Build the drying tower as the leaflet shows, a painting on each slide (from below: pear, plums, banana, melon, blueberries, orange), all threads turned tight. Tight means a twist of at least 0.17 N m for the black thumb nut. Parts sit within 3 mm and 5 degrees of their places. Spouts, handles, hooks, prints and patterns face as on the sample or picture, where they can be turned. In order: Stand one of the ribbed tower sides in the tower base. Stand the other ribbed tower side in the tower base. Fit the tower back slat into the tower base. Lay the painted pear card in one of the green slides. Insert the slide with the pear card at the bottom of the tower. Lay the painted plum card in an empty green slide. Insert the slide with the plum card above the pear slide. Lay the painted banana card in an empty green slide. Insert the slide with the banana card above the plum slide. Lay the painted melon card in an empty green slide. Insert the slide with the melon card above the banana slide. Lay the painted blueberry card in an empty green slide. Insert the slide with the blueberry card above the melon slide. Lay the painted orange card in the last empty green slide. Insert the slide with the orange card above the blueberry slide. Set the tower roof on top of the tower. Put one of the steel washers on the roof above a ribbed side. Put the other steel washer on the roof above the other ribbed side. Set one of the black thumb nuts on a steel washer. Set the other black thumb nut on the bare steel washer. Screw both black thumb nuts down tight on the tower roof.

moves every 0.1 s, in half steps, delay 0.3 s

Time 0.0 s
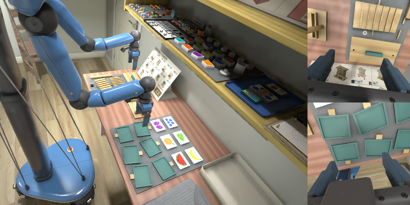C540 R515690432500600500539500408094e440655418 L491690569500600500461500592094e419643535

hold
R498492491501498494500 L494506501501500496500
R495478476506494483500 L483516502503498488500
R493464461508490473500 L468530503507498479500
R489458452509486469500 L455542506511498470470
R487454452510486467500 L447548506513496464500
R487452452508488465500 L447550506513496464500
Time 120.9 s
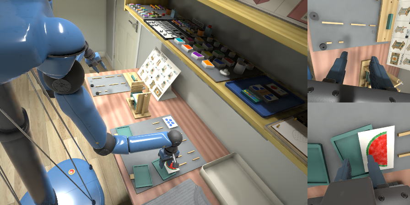C540 R554732391500600500591500540036e476677375 L440692542544585529582449525046e389681460

R500500500
R502500501
hold
hold
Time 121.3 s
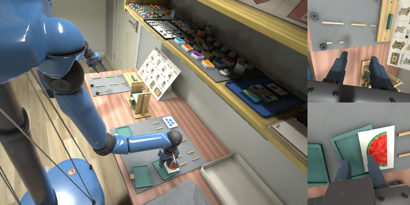C540 R554732391500600500592500540036e475677375 L440692542544585529582449525046e389681460

R498504499
R496524498
R494540498501500503500
R491530496
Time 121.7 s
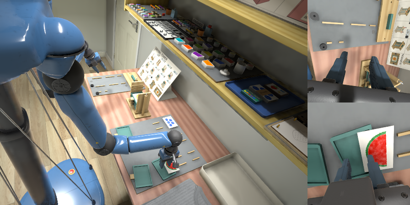C540 R554732391501600500592500540036e476677375 L440692542544585529582449525046e389681460

R485510494
R480504491
R480502491
R482502490
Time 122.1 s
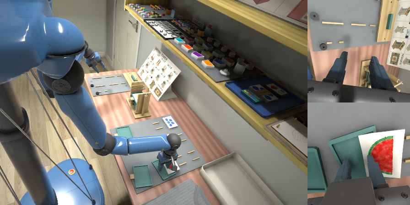C540 R552738390500600501591500540036e474677375 L440692542544585529582449525046e389681460

R486502492
R491502496
R494502498
hold
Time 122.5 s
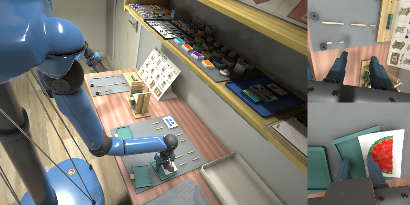C540 R549738389500600501592500540036e471678374 L440692542544585529582449525046e389681460

hold
R500484500
R502466501
R507470503
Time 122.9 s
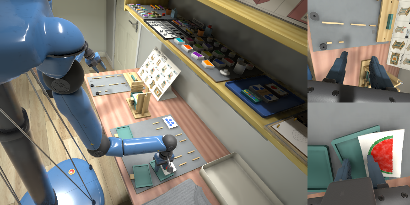C540 R549738388500600501592500540036e470678374 L440692542544585529582449525046e389681460

R507484503
hold
hold
hold
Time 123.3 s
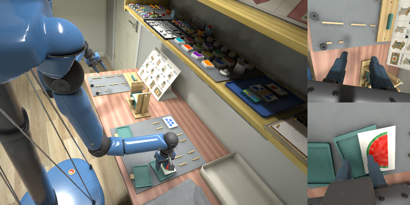C540 R550733389499600500592500540036e472678374 L440692542544585529582449525046e389681460

R501522498
R501540498
R493530497
R487508494
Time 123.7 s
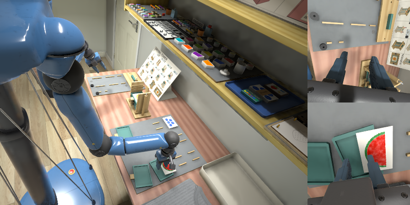C540 R550733389500600500592500540036e472678374 L440692542544585529582449525046e389681460

R482502492
R480502491
R482502492
R486502492
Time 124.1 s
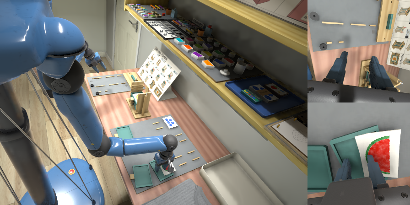C540 R548738388500600500592500540036e469679374 L440692542544585529582449525046e389681460

R490502493
R494502498
hold
hold
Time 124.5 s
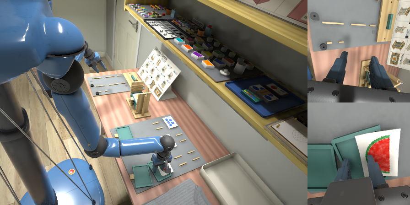C540 R545738387500600500592500540036e466679373 L440692542544585529582449525046e389681460

R502482501
R504466502
R507468503
R507484505
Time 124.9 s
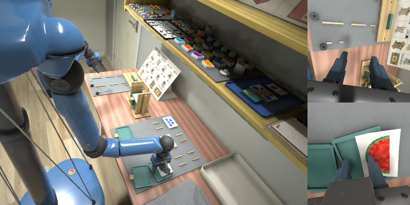C540 R545737386499600500592500540036e466679373 L440692542544585529582449525046e389681460

R506494502
R502498501
hold
hold
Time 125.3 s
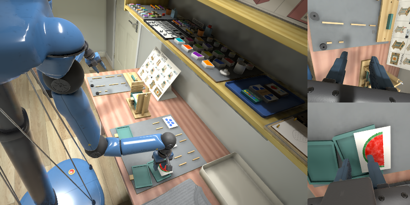C540 R546732387499600500592500540036e468679374 L440692542544585529582449525046e389681460

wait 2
R499524497
R497544497499500497500
R493530497
R487508494
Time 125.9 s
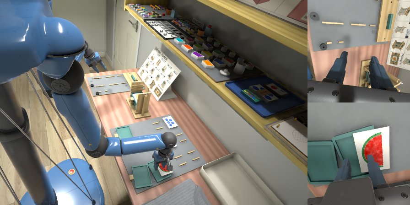C540 R546734387499600500592500540036e468679373 L440692542544585529582449525046e389681460

R482502492
R480502491
R482502492
R483502493
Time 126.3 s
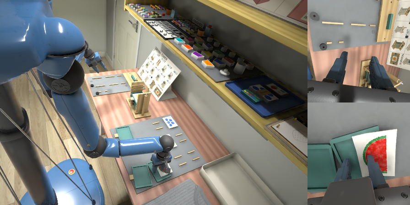C540 R545738386501600500592499540036e465680373 L440692542544585529582449525046e389681460

hold
hold
hold
R500482500
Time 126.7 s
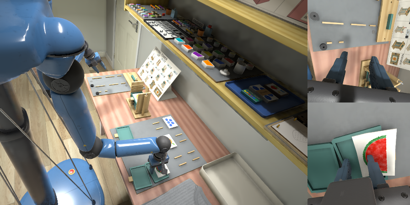C540 R541738385501600500592499540036e462680372 L440692542544585529582449525046e389681460

R508466501499500502539
R537468509
R566480518
R588484522
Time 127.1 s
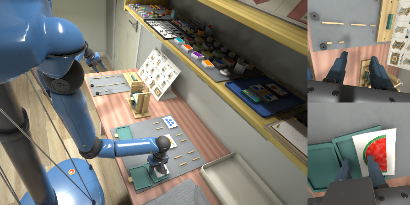C540 R542736385501600500592499540036e463680372 L440692542544585529582449525046e389681460

R596484524
R577486518
R548490510
R520494504
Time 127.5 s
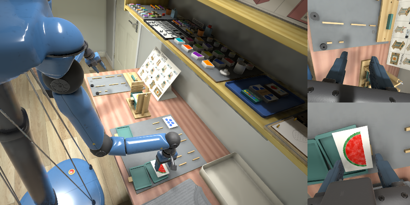C540 R560731389500600500592500540075e481675376 L440692542544585529582449525046e389681460

hold
hold
hold
R473502486499498502500
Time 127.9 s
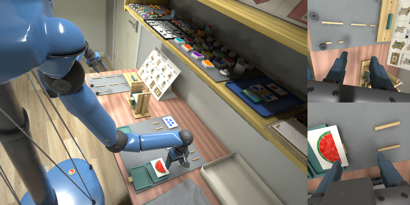C540 R566729391500600500592500540075e488672377 L440692542544585529582449525046e389681460

R446504475497496501500
R433508469497496501500
R438512471497498501500
R461518484
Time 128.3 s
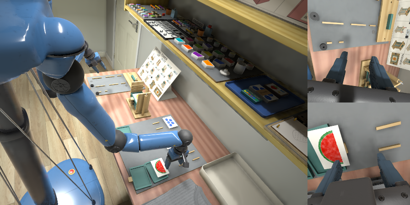C540 R560730388500600499591501542075e482675376 L440692542544585528582449525046e389681460

R487522495497500501500
R500520500
R502516501
R502510501
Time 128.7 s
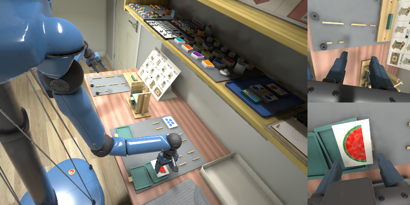C540 R551733384499600497590502543075e473678374 L439692542545585529582449525046e389681460

R500508500
hold
hold
R500500500500500500497
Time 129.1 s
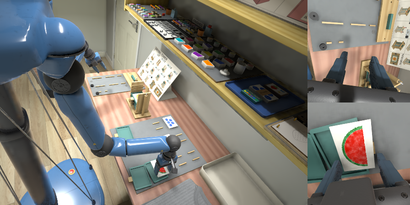C540 R552736384499600497590502543075e474678374 L440692542544585529582449525046e389681460

R500500500500500500496
hold
R500500500500500500497
hold
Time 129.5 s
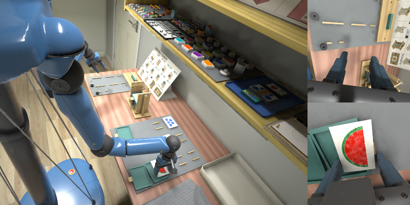C540 R552737384499600497590502543071e473678374 L440692542544585529582449525046e389681460

R500500500500500500497
hold
R500498500500500500497
hold
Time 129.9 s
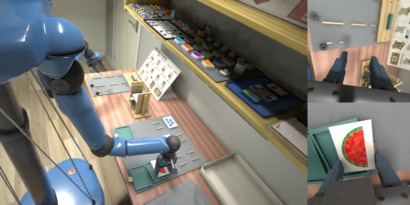C540 R552737384499600497590502543065e474678374 L440692542544585529582449525046e389681460

R500500500500500500497
hold
R500500500500500500497
hold
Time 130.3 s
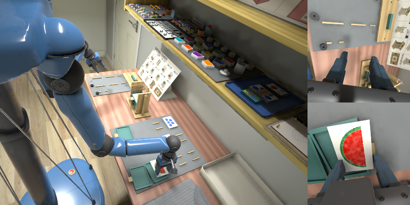C540 R552737384499600497590502543059e474678374 L440692542544585529582449525046e389681460

R500498500500500500497
hold
R500500500500500500497
hold
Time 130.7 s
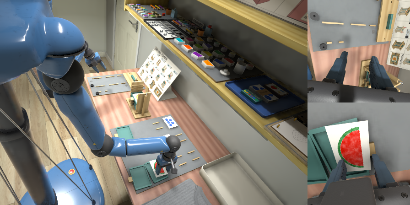C540 R552737384499600497590503543053e474677374 L440692542544585529582449525046e389681460

R500500500500500500497
hold
R498498499500500500497
hold
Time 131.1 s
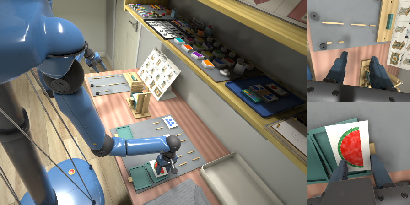C540 R552737384499600497590503543047e474677374 L440692542544585529582449525046e389681460

R500500500500500500497
hold
R500500500500500500497
hold
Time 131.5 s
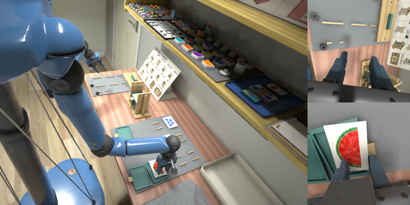C540 R552737384499600497590503543041e474678374 L440692542544585529582449525046e389681460

R500500500500500500497
hold
R500500500500500500497
hold
